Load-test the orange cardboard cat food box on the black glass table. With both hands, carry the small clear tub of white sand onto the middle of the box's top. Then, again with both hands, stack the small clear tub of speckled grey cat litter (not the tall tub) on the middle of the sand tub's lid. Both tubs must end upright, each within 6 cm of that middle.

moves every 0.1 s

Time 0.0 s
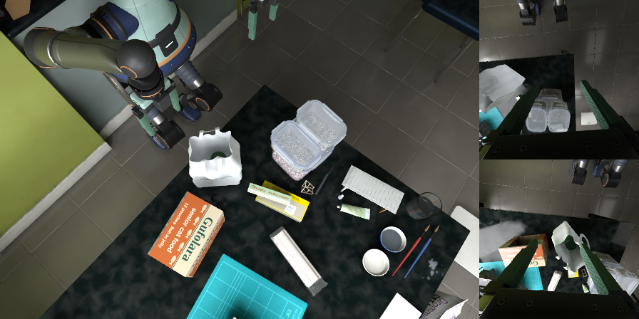C569 R453679337499600500564500577080e394646365 L516676409499600500564500577080e493643471

R500500500500500500492
R499501499500502499500
R499501497500504498500
R497502494501507496500e491506492
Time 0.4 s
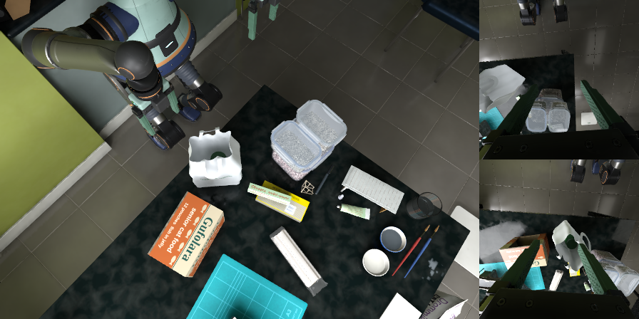C569 R453679336501600500567499574072e392646364 L516676409499600500564501577080e493643471

R496503492501510495500e487510488
R496504490501513493500e483511487
R496504489501515492500e481509489
R495504488501516492500e479508491
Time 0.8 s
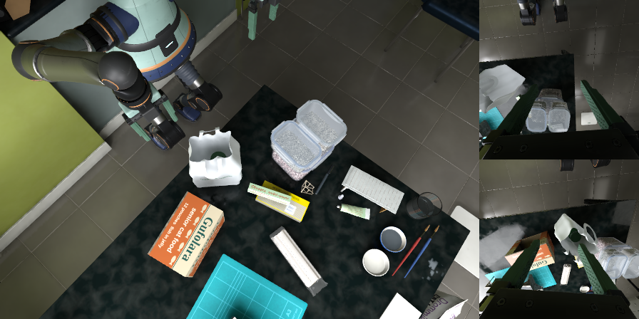C569 R451682332512599500580490559072e386650359 L516676409499600500564501577080e493643471

R494504487501517491500e479511490
R494504487501517491500e478512491
R494504487502517491500e480511493
R495504487502516492500e481512493
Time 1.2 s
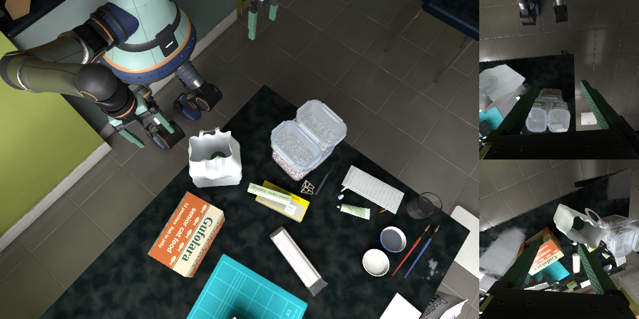C569 R449683326524597498590478537072e377654356 L516676409499600500564501577080e493643471

R495504487501516492500e481515491
R494504486501516491500
R494505486501516491500e482516493
R494504486501517492500e483516495
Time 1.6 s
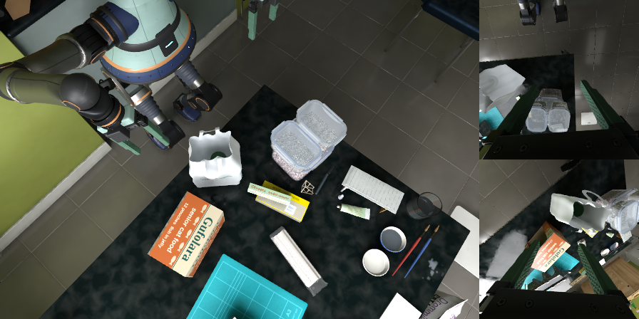C569 R446685320535593492593466514072e368661353 L516676409499600500564501577080e493643471

R494504486501517492500
R494504487501516491500
R494504486501516491500e484518495
R493504486501517492500
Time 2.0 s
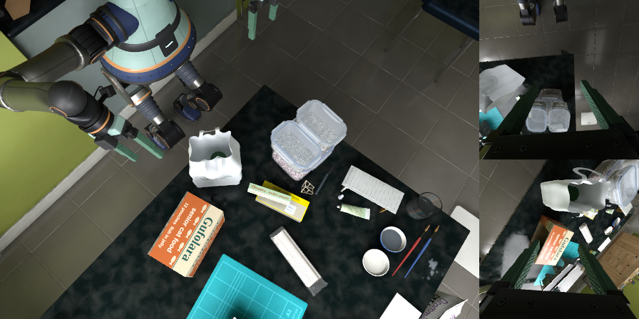C569 R444687315544588483588454491072e361668351 L516676409499600500564500577080e493643471

R493505485502517492500
R494505486501516491500
R493506486501516491500
R493506486501516491500
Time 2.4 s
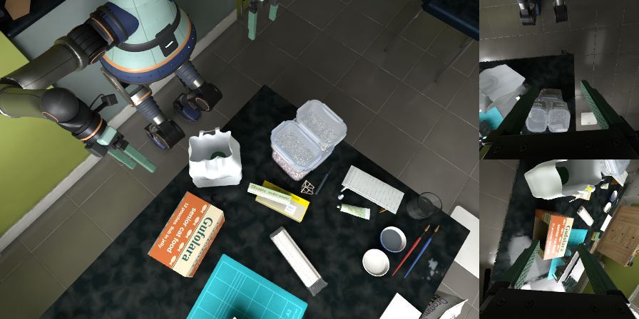C569 R441690309549583474579445472072e355674350 L516676409499600500564501577080e493643471

R493506486502516492500
R493507486503516491500
R493507487506513490500
R493507487508511489500
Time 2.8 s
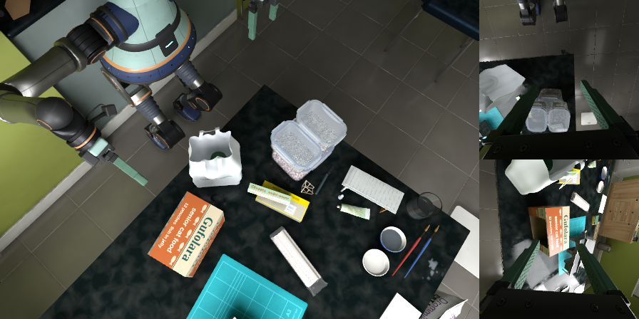C569 R438693303554577467560437450072e350680350 L516676409499600500564501577080e493643471

R494508487509511488500
R494508488510510488500
R493508488510509488500
R493509488510510488500
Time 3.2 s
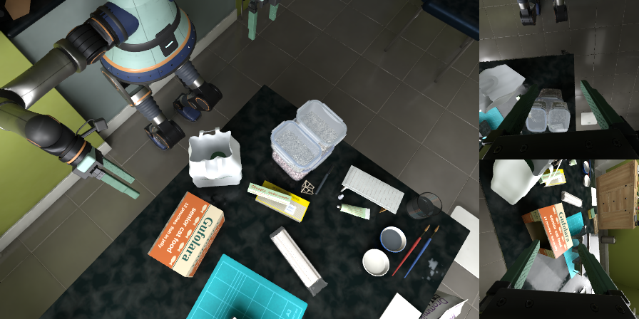C569 R435696297563572469539437433072e346687351 L516676409499600500564501577080e493643471

R494509488510510488500
R494509487510510488500
R493510487510510488500
R493510488510510488500
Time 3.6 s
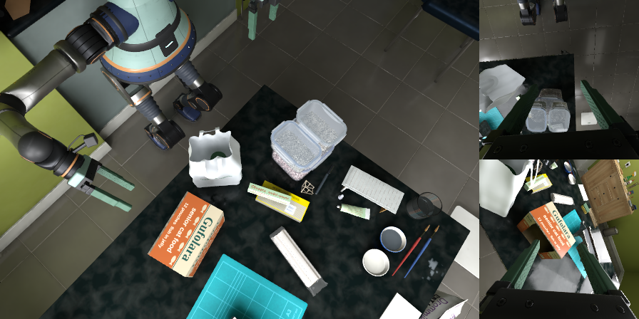C569 R432701292570564469517443420072e343693352 L516676409499600500564501577080e493643471

R493510487510510488500
R494509487510509488500
R493510487510509488500
R493510487510510488500
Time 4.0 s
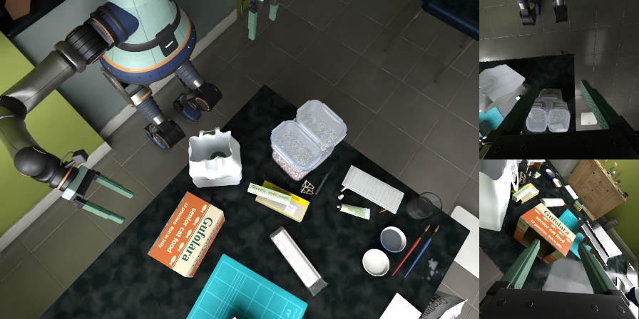C569 R430705286577556468495455411072e339698354 L516676409499600500564501577080e493643471

R493510487510510488500
R494510488510510488500
R494510488510510487500
R495510489510510487500
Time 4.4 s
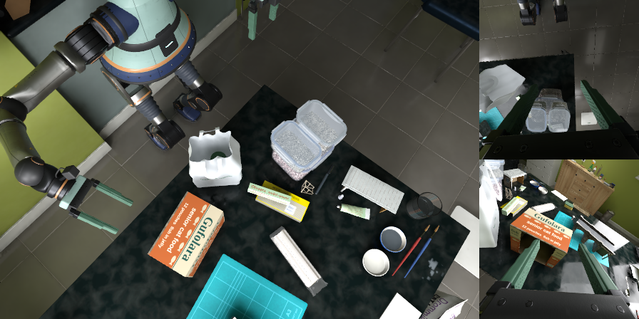C569 R427709281581546464475472407072e337703356 L516676409499600500564501577080e493643471

R495511489510510488500
R496511490510510488500
R497511490510510488500
R497515489508509489500
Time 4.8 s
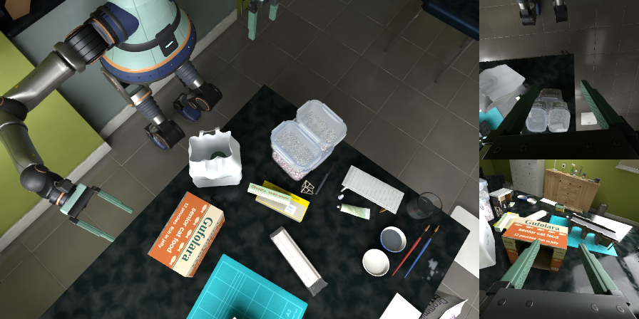C569 R426714277583537458457492410072e335706358 L516676409499600500564500577080e493643471

R497522487507507491500
R500532486505504494500
R505544487
R508547489
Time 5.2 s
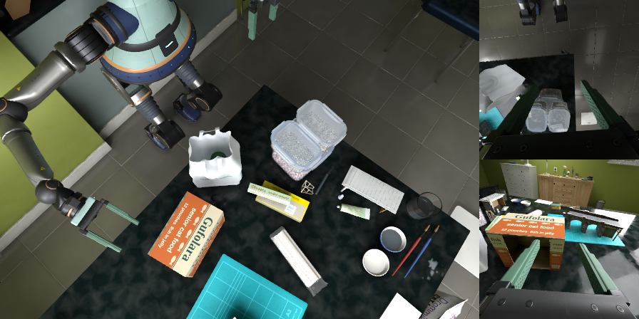C569 R427730271583534456453500412072e336705357 L516676409499600500564500577080e493643471

R509543492
R509540495
R508537495500501501500e517494488 Le500501500
R508535495e519500488
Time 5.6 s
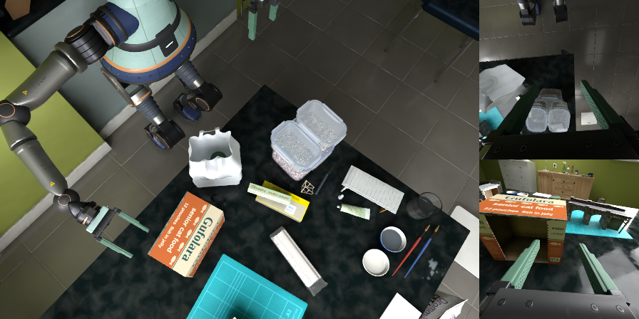C569 R429745269582534455452500412072e342700352 L516676409499600500564500577080e493643471

R509533496e518505489 Le500500499
R507527497
R502513499
hold
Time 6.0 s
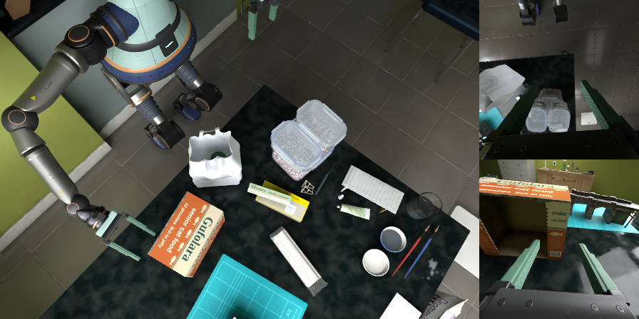C569 R432754268582534455452500412072e347702349 L516676409499600500564500577080e493643471

hold
hold
R506503498
R513506496
R518509493
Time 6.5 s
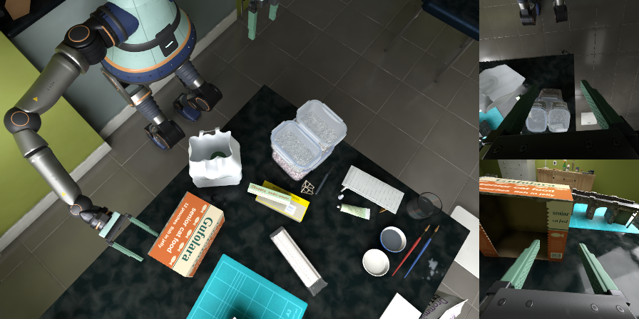C569 R434754267582534455452500412072e350702347 L516676409499600500564500577080e493643471

R520509491
R522506490
R522503490
R518501491
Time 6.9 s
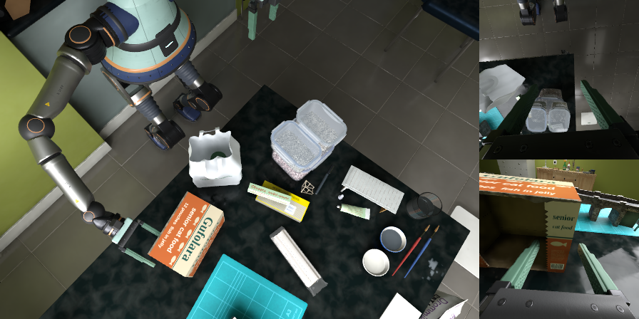C569 R444757263582534455452499412072e360705343 L516676409499600500564500577080e493643471

R513500493501500499500
R507500496
R503500498500500500500
hold
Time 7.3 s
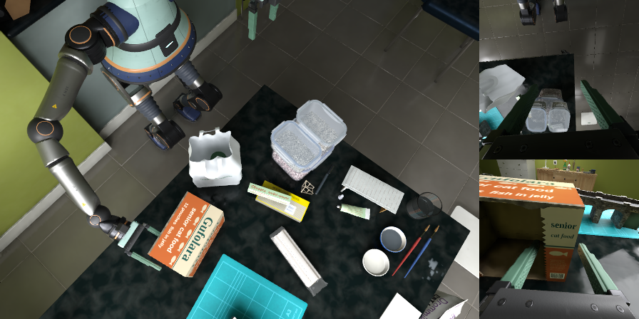C569 R447757261583534455452500412072e365705342 L516676409499600500564500577080e493643471

R500500500
R499500500500500500460
R499500500500500500460
R500500500500500500460
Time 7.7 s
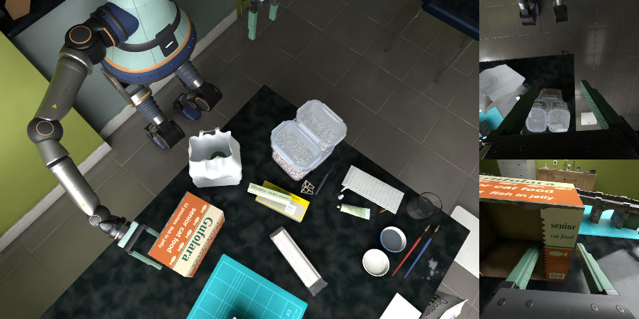C569 R447757261583534455452500412060e364705342 L516676409499600500564500577080e493643471

R500500500500500500460
R500500500500500500460
R500500500500500500460
R500500500500500500490
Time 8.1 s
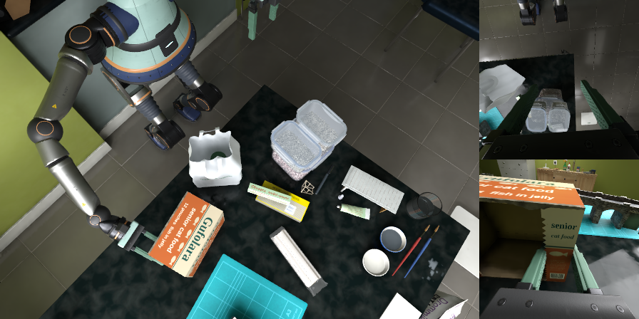C569 R447757261583534455452500412038e364705342 L516676409499600500564500577080e493643471

R500500500500500500490
R500500500500500500490
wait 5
Re497504502
Re495507503
Re495509503
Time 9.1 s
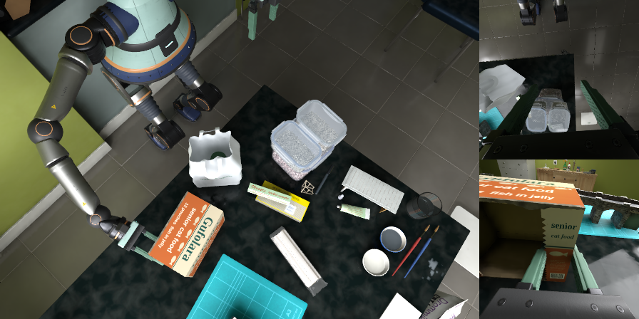C569 R447757261583534455453500412038e364707342 L516676409499600500564501577080e493643471

Re495510503
Re495509504
Re495511504
R499500500
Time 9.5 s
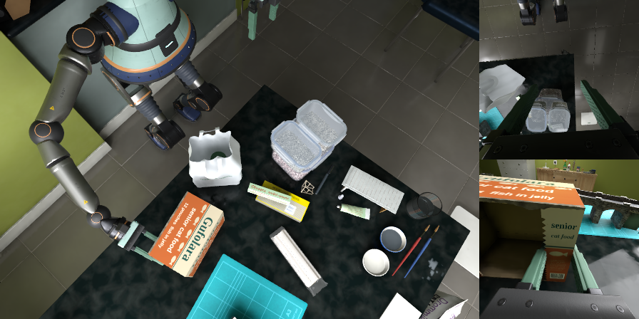C569 R447757261583534456453500412038e362711343 L516676409499600500564501577080e493643471

Re496509504
R499500499500501500500e497511503
Re497511504
Re498511503
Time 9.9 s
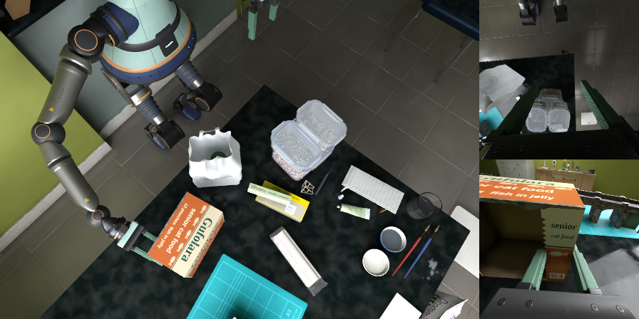C569 R447757261582534455452500412038e361715345 L516676409499600500564501577080e493643471

Re499511503
Re499512504
R500500500
Re500511503
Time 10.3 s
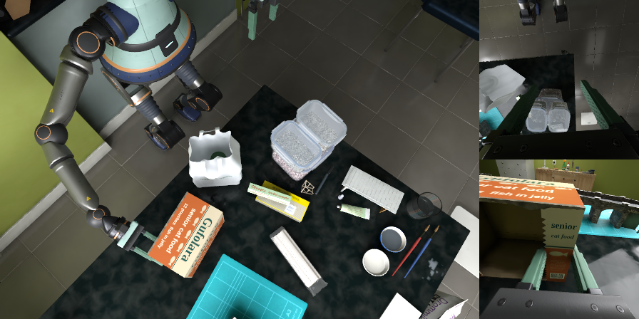C569 R447757261582534455452500412038e360720346 L516676409499600500564500577080e493643471

Re501515504
R499500500e501515505
Re502514505
Re503515505
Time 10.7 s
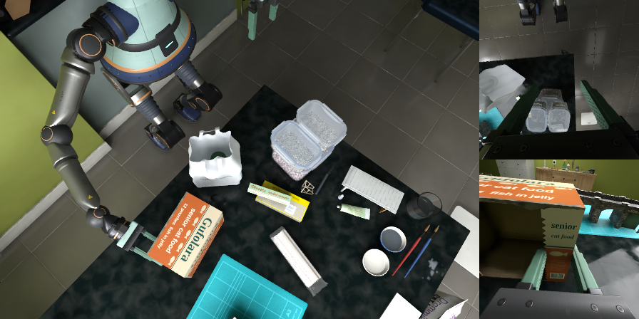C569 R447757261582535455452500412038e361726348 L516676409499600500564500577080e493643471

Re505516505
R500500500e506516506
R499501500e507517506
Re509518506
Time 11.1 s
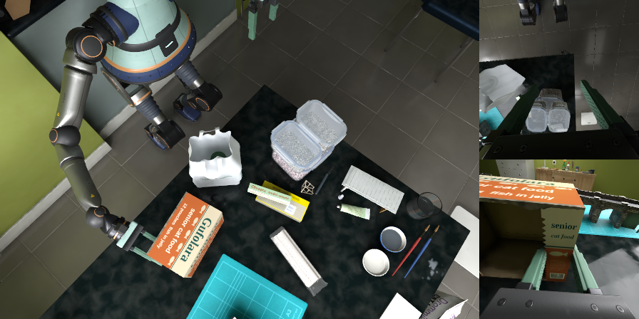C569 R447757261583534455452500412038e363733350 L516676409499600500564501577080e493643471

R497501502500501500500
R494501505
R490500509500502500500e483502507
R488500512500503500500
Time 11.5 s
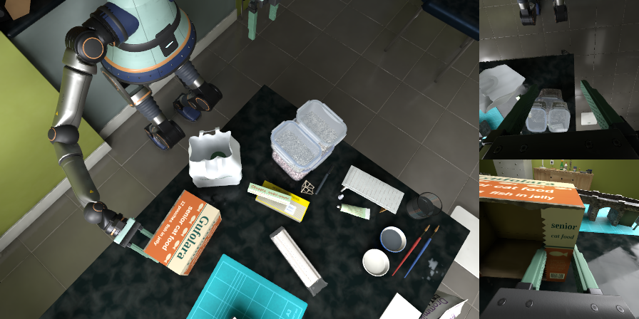C569 R444757263581534453450500413038e360736353 L516676409499600500564500577080e493643471

R484500516500503500500
R482500519500503500500
R480499521500504500500
R480499523500504500500
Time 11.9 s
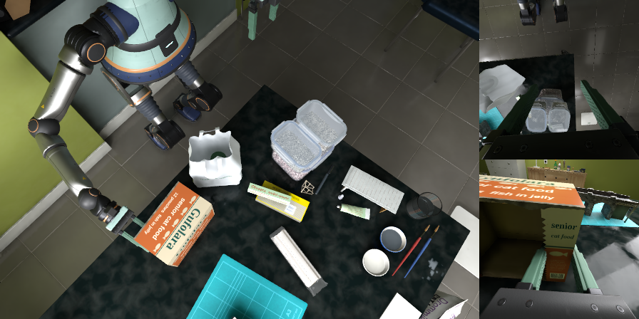C569 R436758272578535448445500417038e346731357 L516676409499600500564501577080e493643471

R481499523500503500500
R484499519500503500500e476480511
R486499516500503500500e481479508
R485500513500503500500e484474505
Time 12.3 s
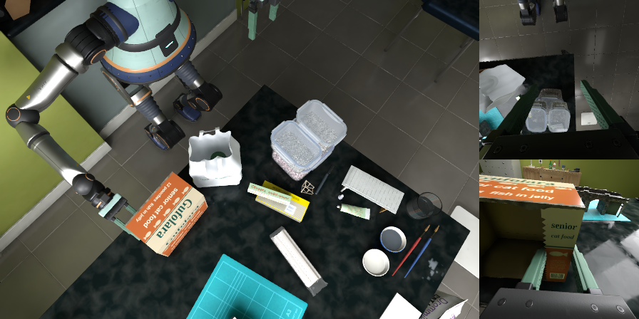C569 R429757280576535444441500419038e335721362 L516676409499600500564501577080e493643471

R488500512500503500500e488471501
R493500513500501500500
R495500513e490517515
R491501512500502500500e490537525
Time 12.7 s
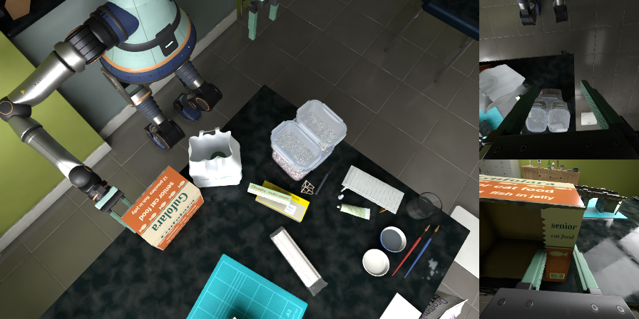C569 R425757285574535443439499421038e330716365 L516676409499600500564501577080e493643471

R489500513500504499500
R489500513500503499500
R491501511500502500500
R494501507
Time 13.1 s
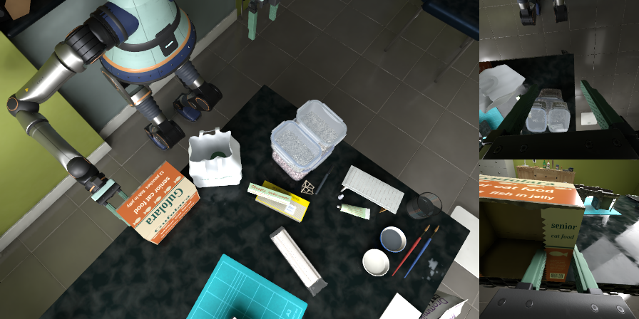C569 R421758290572535440436500423038e327728375 L516676409499600500564500577080e493643471

hold
R500500501
hold
hold
R502500502
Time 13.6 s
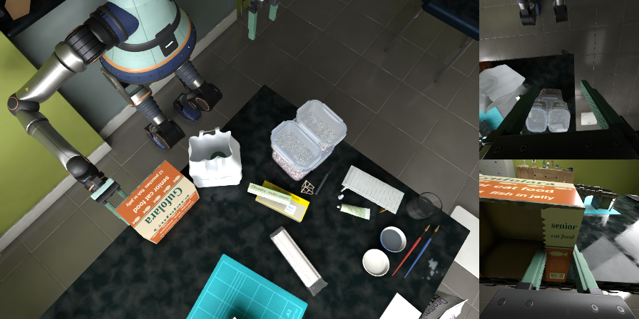C569 R421757290572535440436500423038e326729376 L516676409499600500564500577080e493643471

R503500503500501500527
R502500503
hold
hold
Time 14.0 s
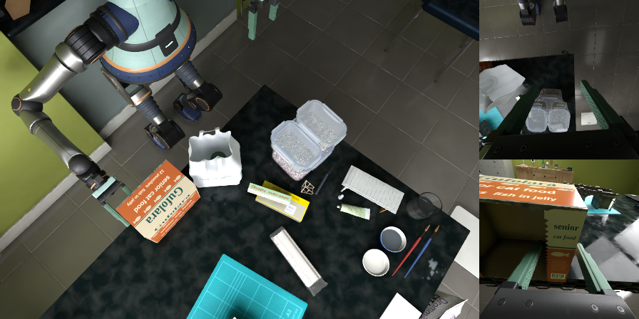C569 R421757291571535439435500424064e327732378 L516676409499600500564500577080e493643471

hold
hold
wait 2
R495498504 L503501499498497500460
R489497509 L505503497497495500460
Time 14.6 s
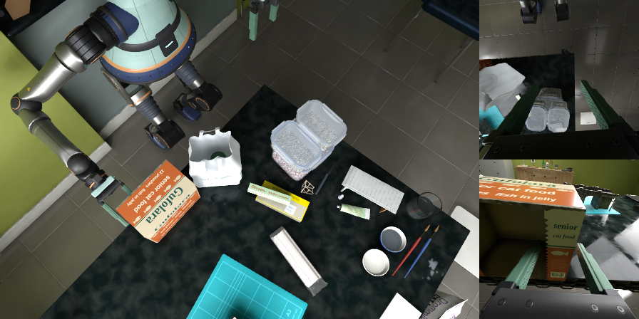C569 R420757293572534439435500424065e326732378 L517677409499600498562502578075e493643472

R485496513 L508504496495492501460e510504506
R482495515 L511505494494489501460e515506508
R481491518e489503527 L514506493492487501460e515506511
R482488520e495516532 L514506493492487500460e511503512
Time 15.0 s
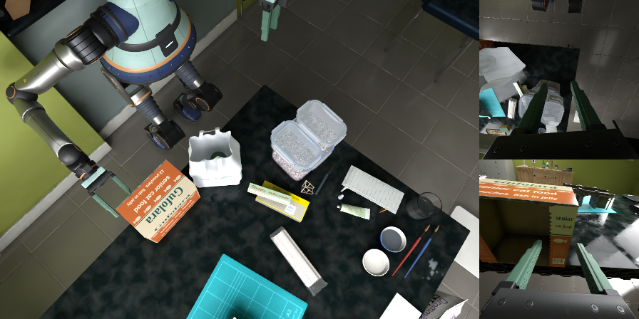C569 R412754300572534439435500424065e321731387 L522679406499599488548511587039e498645475

R488492513e504525525 L509503496495491500460
R496498504e513530515 L503501498498497500466
Re519533510
R500501500e523533509
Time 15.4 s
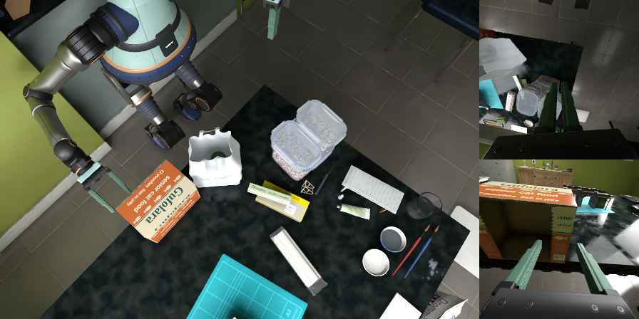C569 R411752302572534439436500423065e326743395 L523679406500599485544513589003e500645477

R499501500e525532508
Re527530506
R500501500e530528505
R500501500e532527504
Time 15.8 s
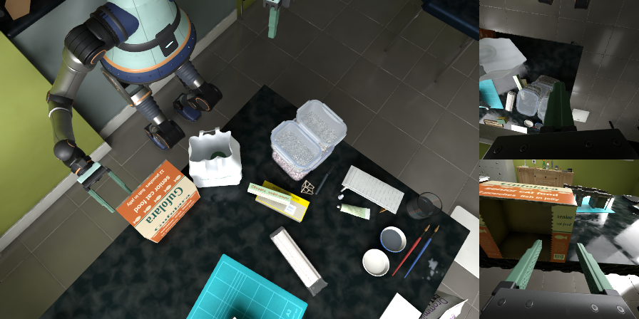C569 R411752302572534440436500423065e337756399 L523679406500599485544513589000e500645477

R499501500501501500500e534525503
Re536523502
R501496504501499501460e528515498 L503501499498497500500
R504484512502495503460e508502491 L509504496495491501500
